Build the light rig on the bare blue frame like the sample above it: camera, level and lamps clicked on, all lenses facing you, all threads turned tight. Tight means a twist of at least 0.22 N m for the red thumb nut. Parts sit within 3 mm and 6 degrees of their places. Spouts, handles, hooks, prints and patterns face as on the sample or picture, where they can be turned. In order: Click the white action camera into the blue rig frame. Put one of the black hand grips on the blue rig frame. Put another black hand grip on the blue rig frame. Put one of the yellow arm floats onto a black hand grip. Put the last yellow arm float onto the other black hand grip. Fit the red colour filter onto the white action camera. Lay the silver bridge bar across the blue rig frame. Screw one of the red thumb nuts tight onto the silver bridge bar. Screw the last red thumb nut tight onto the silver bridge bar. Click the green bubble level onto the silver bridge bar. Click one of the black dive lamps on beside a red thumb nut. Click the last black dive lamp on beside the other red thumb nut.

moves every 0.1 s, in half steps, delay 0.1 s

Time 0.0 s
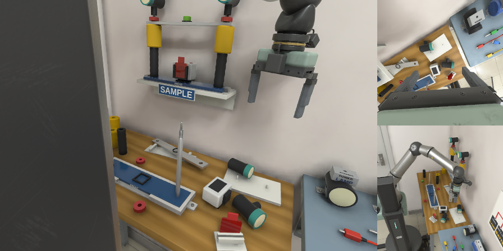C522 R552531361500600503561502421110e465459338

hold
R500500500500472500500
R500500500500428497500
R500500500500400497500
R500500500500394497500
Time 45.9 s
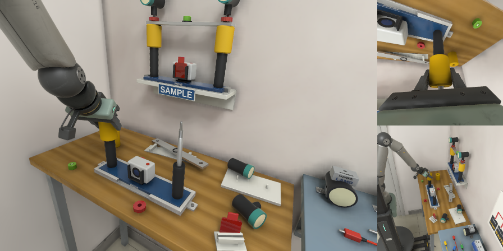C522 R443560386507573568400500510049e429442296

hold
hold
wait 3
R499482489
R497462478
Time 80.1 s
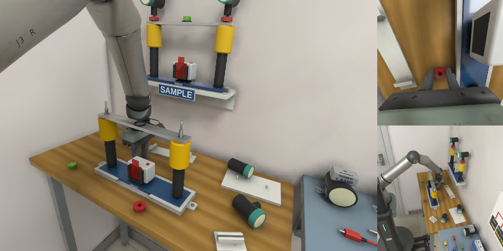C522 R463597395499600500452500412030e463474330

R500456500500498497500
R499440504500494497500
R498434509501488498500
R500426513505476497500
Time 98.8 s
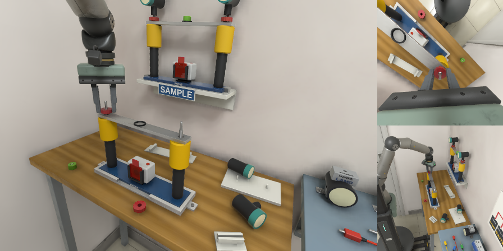C522 R443547383500600500401500486030e442446303

R500502500500604500500
R500502500500604500500
R500502500500604500500
R498502499500604500500e487500500
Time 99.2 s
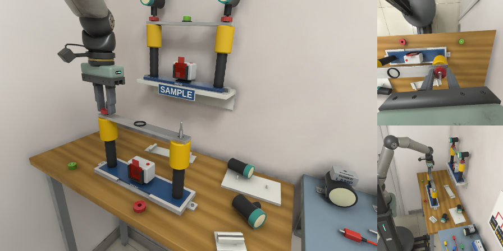C522 R443547383500600500421500562030e438446304

R500502500500604500500
R500502500500604500500
R499502502500604500500
R499502502500604500500
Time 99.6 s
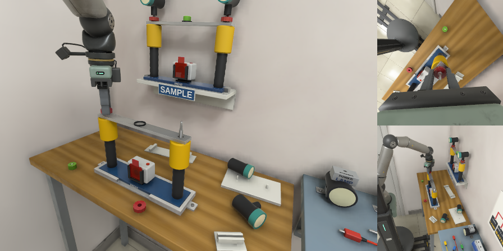C522 R443547383500600500490500600030e434446304

R499502502500604500500
R500502500500604500500e487500500
R500502500500604500500
R499502502500604500500
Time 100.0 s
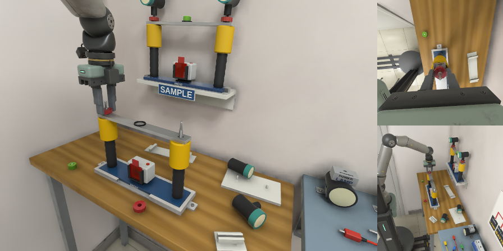C522 R443547383500600500565500576030e430446304

R499500502500604500500
R499500502500596500500
R500500500500560500500
hold
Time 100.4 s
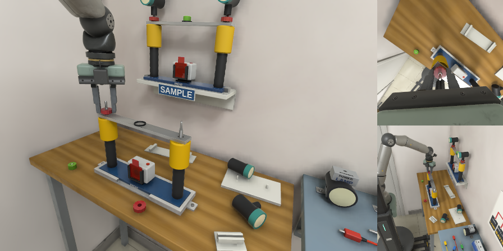C522 R443547383500600500599500513030e426447305

hold
hold
R499500502500500500510
hold
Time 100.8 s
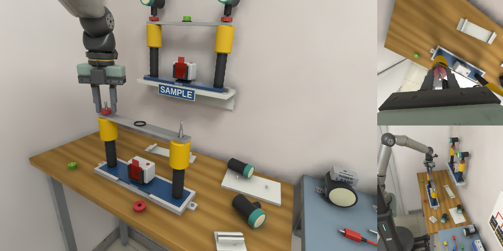C522 R443547383500600500600500509035e426447305

hold
hold
R501500498500476500500
R501500498500434500500e519496495
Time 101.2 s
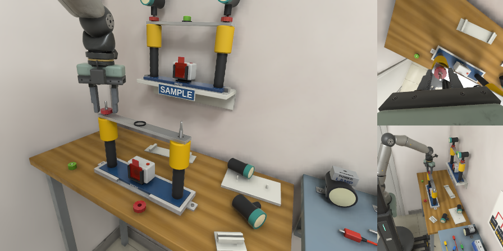C522 R443547383500600500599500517040e427447305

R500500500500406500500
R500500500500396500500
R497500500500396500500
R500500500500396500500
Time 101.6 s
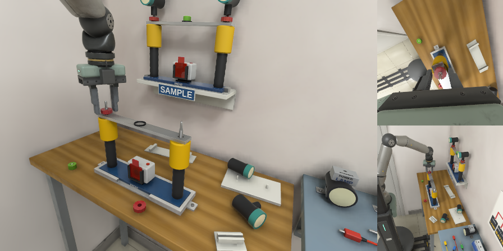C522 R443547383500600500560500580040e431446304

R500500500500396500500
R500500500500396500500
R501500498500396500500e524500499
R500500500500396500500
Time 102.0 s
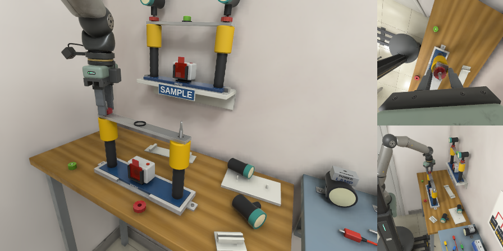C522 R443547383500600500483500599040e435446304

R500500500500396500500
R498500499500396500500
R500500500500396500500
R502500501500396500500
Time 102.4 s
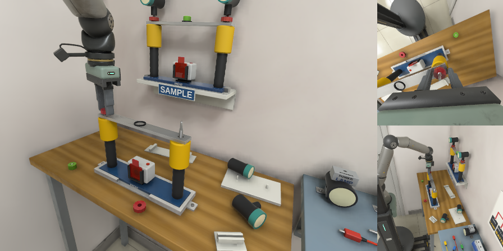C522 R443547383500600501417499556040e439446303

R500502500498396499500e524502501
R500500500500396500500
R500500500500396500500
R500500500500396500500
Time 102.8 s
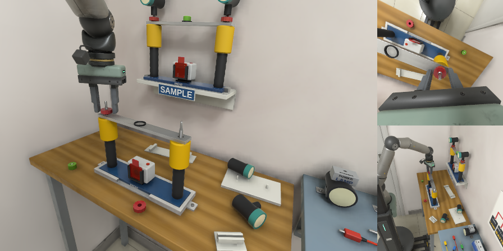C522 R443547383500600500402500479040e443446303

R500500500500396500500
R500500500500396500500
R500500500500396500500e524506499
R500500500500396500500
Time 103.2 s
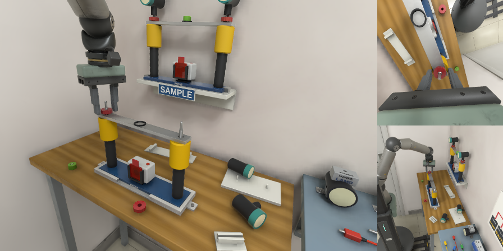C522 R443547383500600500447500415040e448447303

R501500498501396498500
R500500500501396498500
R500502500500396500500e530508501
R500502500500396500500
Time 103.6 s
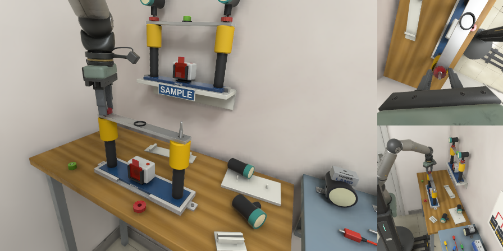C522 R443548383500600500525500403040e453448303

R500500500500420500500
R500500500500464500500
R500500500500492500500
hold
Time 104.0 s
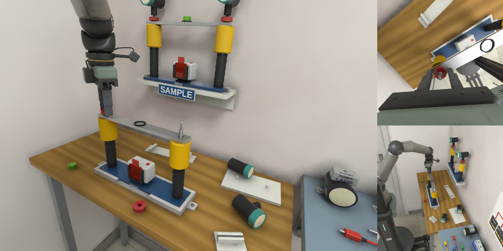C522 R443548383500600500558500418040e456449303

R499500502500500500460
hold
hold
R500500500
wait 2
R500500500500546500500
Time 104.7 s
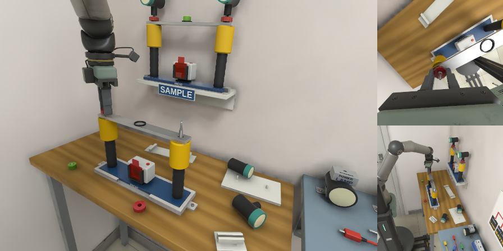C522 R443548383500600500558500418030e456449303

R500500500500590500500
R500500500500602500500
R500500500500604500500
R500500500500604500500e483496502
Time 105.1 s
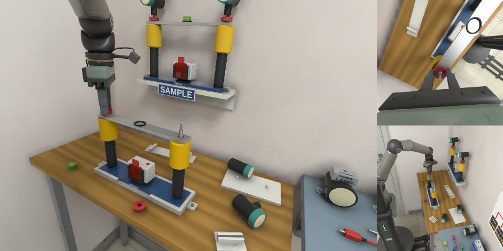C522 R443548383500600500498500400030e450448303

R500500500500604500500
R500500500500604500500
R500500500502604501500
R500500500502604501500
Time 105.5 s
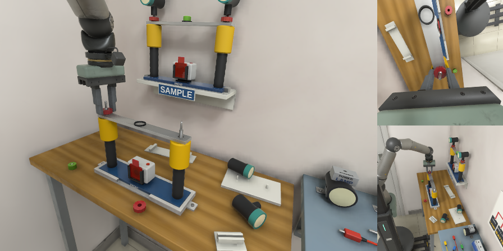C522 R443548383500600500426500433030e445447303

R500500500500604500500
R500500500500604500500
R500500500500604500500e487498500
R500500500500604500500
